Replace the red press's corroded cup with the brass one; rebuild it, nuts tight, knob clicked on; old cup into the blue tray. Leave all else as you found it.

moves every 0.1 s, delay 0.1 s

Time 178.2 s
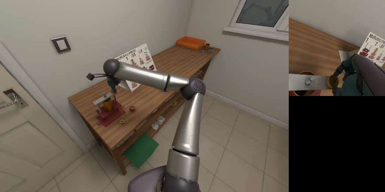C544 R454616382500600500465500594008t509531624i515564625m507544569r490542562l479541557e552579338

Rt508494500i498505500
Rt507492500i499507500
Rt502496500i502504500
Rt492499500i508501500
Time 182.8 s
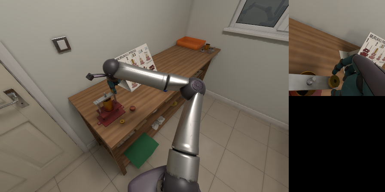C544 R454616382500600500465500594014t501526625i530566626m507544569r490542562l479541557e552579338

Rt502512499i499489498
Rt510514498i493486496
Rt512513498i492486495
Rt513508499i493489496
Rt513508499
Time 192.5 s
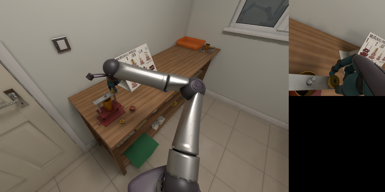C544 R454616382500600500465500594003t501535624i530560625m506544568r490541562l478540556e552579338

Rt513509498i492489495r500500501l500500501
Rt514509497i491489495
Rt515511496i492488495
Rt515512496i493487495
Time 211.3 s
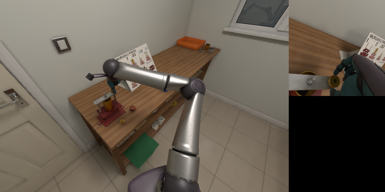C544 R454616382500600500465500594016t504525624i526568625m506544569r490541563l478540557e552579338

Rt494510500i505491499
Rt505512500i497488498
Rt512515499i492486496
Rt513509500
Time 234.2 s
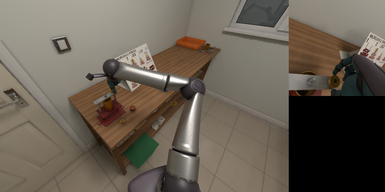C544 R454616382500600500465500594014t502526625i529566625m506545569r490541563l478541557e552579338

Rt505512499i497489498
Rt512515499i492486496
Rt514509499
Ri493488496
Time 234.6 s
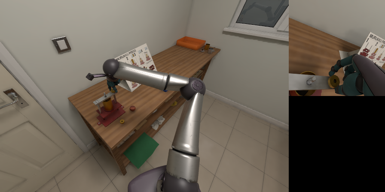C544 R454616382500600500465500594003t500535625i531560625m506545569r490541563l478541557e552579338

Rt513508499i493488496
Rt514509498i492488495
Rt514509497i491488495
Rt515510497i491488495
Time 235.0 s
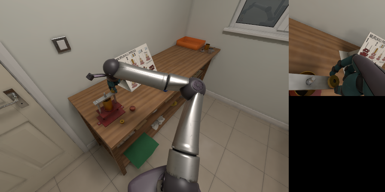C544 R454616382500600500465500594005t502534624i527562626m506545569r490541563l478541557e552579338

Rt516511497
Rt517512497i495486495
hold
Rt511495501i496502500
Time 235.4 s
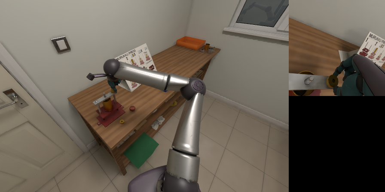C544 R454616382500600500465500594007t506533623i517564626m506545569r490541563l478541557e552579338

Rt510492501i498505500
Rt509491501i499507500
Rt502496500i502504500
Rt491499500i508501500
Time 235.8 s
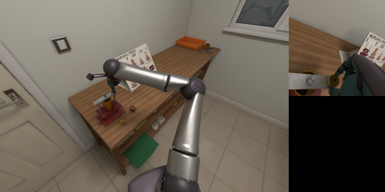C544 R454616382500600500465500594019t516524625i515570625m506545569r490541563l478541557e552579338

Rt484504500i514496500
Rt483508500i515492500
Rt491509500i509491500
Rt501511500i500490499
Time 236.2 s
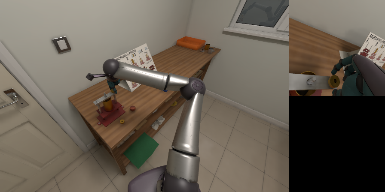C544 R454616382500600500465500594010t497530625i532563626m506545569r490541563l478541557e552579338

Rt510514499i493486497
Rt512514498i492485495
Rt513509499i493488496
Rt513508499
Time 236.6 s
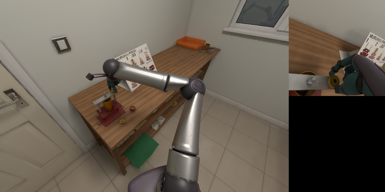C544 R454616382500600500465500594003t501535625i530560626m506545569r490541563l478541557e552579338

Rt514508498i492488495
Rt515509498i492488495
Rt515510497i492488494
Rt516511497i493487495
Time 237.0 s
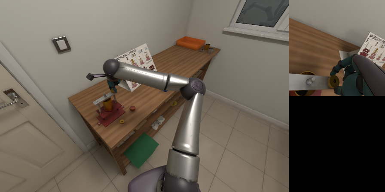C544 R454616382500600500465500594006t502533624i525563626m506545569r490541563l478541557e552579338

Rt517511497i494486495
Rt516511496i496486495
hold
Rt511493501i497503500
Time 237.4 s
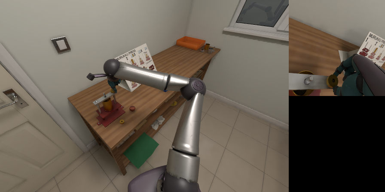C544 R455616383500600500465500594006t507533623i516563625m506545569r490541563l478541557e552579338

Rt509490502i498507501
Rt507491501i499507500
Rt497497500i505503500
Rt487502500i512498500
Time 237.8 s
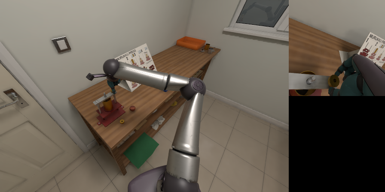C544 R454616382500600500465500594019t514523624i516570625m506545569r490541563l478541557e552579338

Rt483507500i516494500
Rt487509500i512491500
Rt497510500i504491499
Rt507513500i496488498
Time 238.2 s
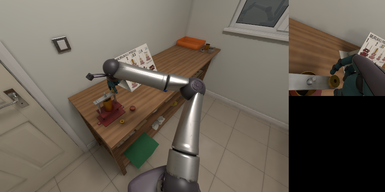C544 R454616382500600500465500594007t498532625i532562626m506545569r490541563l478541557e552579338

Rt512515499i492485496
Rt513509499i492488496
Rt513508499
Rt513509498i492488495
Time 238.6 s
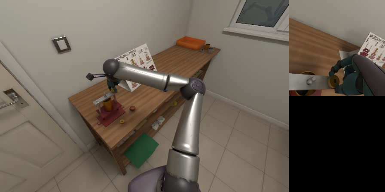C544 R454616382500600500465500594004t501534625i529561626m506545569r490541563l478541557e552579338

Rt514509498i493488495
Rt515510497i492488495
Rt516511497i493488495
Rt516511497i493487495
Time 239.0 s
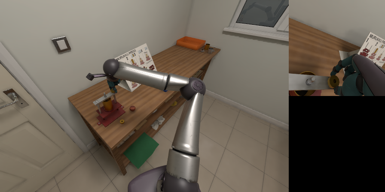C544 R454616382500600500465500594006t502533624i524564626m506545569r490541563l478541557e552579338

Rt516512497i494486495
Rt515512496
Rt511494501i497502500
Rt509491501i499507500
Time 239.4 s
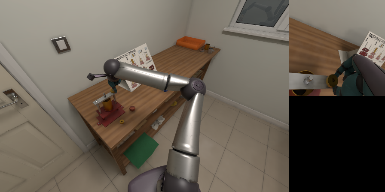C544 R455616383500600500466500594006t508533623i515563625m506545569r490541563l478541557e552579338

Rt508491501i499507500
Rt500496500i503504500
Rt490500500i510500500
Rt484505500i515495500
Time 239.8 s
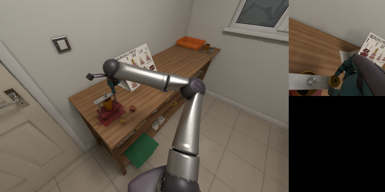C544 R454616382500600500465500594020t514523624i517571625m506545569r490541563l478541557e552579338

Rt484508500i514492500
Rt492509500i507491500
Rt503512499i499489498
Rt511515499i493486497
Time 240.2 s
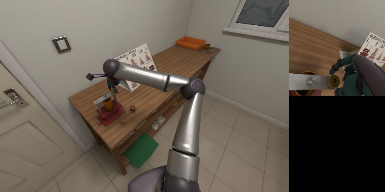C544 R454616382500600500465500594007t497531625i532562626m506545569r490541563l478541557e552579338

Rt512514498i492485495
Rt513508499i493488496
Rt513508499i492488496
Rt514508498i492488495
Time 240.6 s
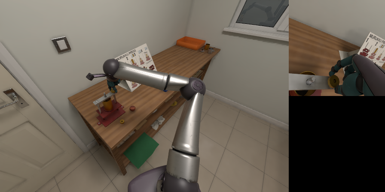C544 R454616382500600500465500594004t501534624i529561626m506545569r490541563l478541557e552579338

Rt514509498i491488495
Rt515510497
Rt516511497i493487495
Rt517512497i494486495
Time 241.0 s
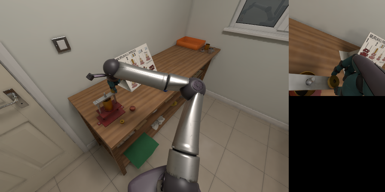C544 R454616382500600500465500594006t505533623i520564626m506545569r490541563l478541557e552579338

hold
Rt515512496
Rt510505498i500492497
Rt509495501i499502500
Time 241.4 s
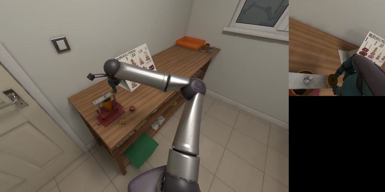C544 R455616383500600500466500594006t508533623i516563625m506545569r490541563l478541557e552579338

Rt509489501i498508500
Rt508492501i499507500
hold
Rt500499500i501501500
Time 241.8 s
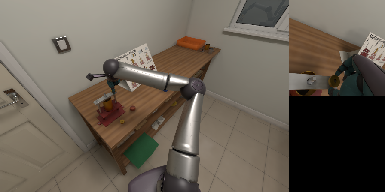C544 R454616382500600500465500594019t516523624i514571625m506545569r490541563l478541557e552579338

Rt499499500
Rt500501500i499500500
Rt499500500i499500500m500500502r500500501l500500501
Ri501500500r500499503l500499503
Ri501500500m500500502
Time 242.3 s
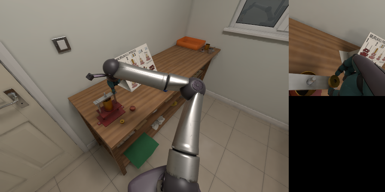C544 R454616382500600500465500594020t515523624i515571625m507544571r491540565l478540559e552579338

Rt500504500i500495500m500499504
hold
Rt500504500i500495500
Rt500499500
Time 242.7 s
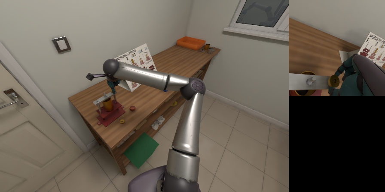C544 R454616382500600500465500594014t515526624i515567626m507543574r491540566l479540559e552579338

Rt500508498i501491498m500500499r500500499l501500499
Rt502518495i503482494m500500497r500500497l501500497
Rt502526492i504475491
Rm500500497r500500497l500500497
R501499499500502500500m500500497r500500497l500500498
R501499499500504500500m500500497l500500498
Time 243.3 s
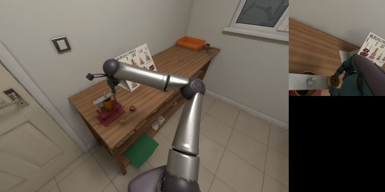C544 R454616382500600500466500594012t515528624i515565625m507543570r491540561l479540556e552578338

R501499499500507500500t503525491m500500497r499500497l501501498
R501499499500508500500e493498501
R501499499500509500500m500500497r500501497l500501498
R501499500500509500500
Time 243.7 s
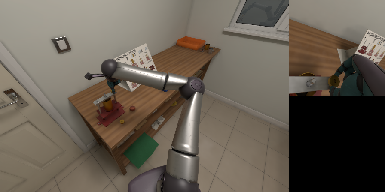C544 R454616382500600500474500596012t514528624i516566625m507543567r490540559l479541553e550577338

R501499500500509500500t505524492m500500497r500501498l500500498
R501499500500509500500
R501499500500508500500
R501499499500506500500t507525492m500501499r499502499l500501499
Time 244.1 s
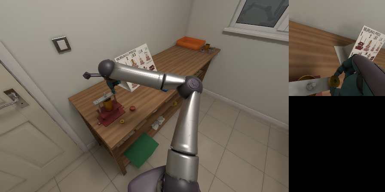C544 R454616382500600500485500599012t512528624i516565625m507543564r490541557l479541551e547576337

R501499499500505500500
R501499499500504500500
R500499499500503500500t508525491m500501499
R499499499500503500500
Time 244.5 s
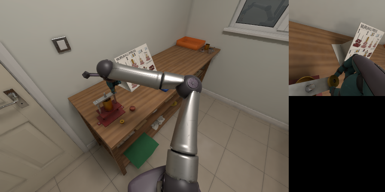C544 R454616382500600500489500599012t513528624i516565625m507545563r490543556l478542551e546575337

R499499499501504500500
R499499499501506500500
R499499499500506500500
R499499499500505501500
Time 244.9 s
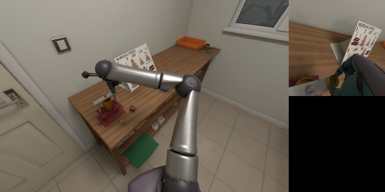C544 R454616382500600500495500600012t513528624i516564625m507545563r490543556l478542551e545574337

R499499499500504501500
R499499499500504500500t509525492i503478492e496502502
R499499499500503500500
R499499499500503500500
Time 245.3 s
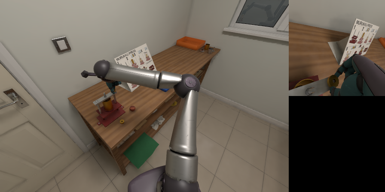C544 R454616382500600500499500600012t512528624i515564625m507545563r490543556l478542551e544574337

R499499499500503500500
R499499499500503500500t510526491
R498499499500503500500
R498499499500503501500
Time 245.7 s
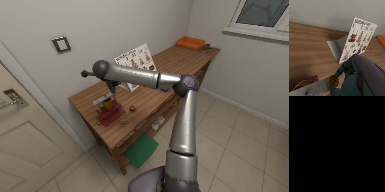C544 R454616382501600500503500600012t512528624i515564625m507545563r490543556l478542551e543573337

R498499499500503501500
R498499499500503501500
R498499499500503500500t512526491i504479492
hold
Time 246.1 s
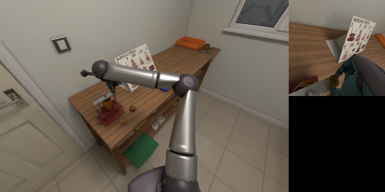C544 R454616382500600500506500600012t512528624i516564625m507545563r490543556l478542551e542573337

hold
hold
R500499499500500500500
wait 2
Rt512526490i502479492
R500499499
hold
